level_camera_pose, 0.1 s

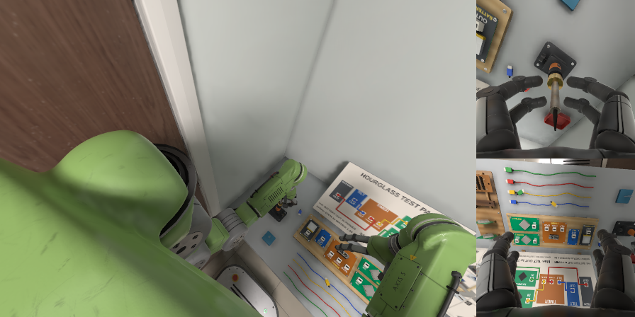R 397 600 84, 0 100 0, -75 0 66, 126, tips 18 -74 147, 18 74 147, -18 74 147, -18 -74 147. L 204 751 354, 0 100 0, -97 -1 23, 32, tips 18 23 131, 18 -26 130, -18 -21 130, -18 21 131. Base. Camera 834, 0 77 64, 100 0 0
R599650271500600500425500566126t500500500i500500500m500500500r500500500 L551688339500600500403499523032t500500500i500500500m500500500r500500500 B500500500

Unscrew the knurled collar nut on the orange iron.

L553688337500600500426499567028t500499500i500503500m500500499
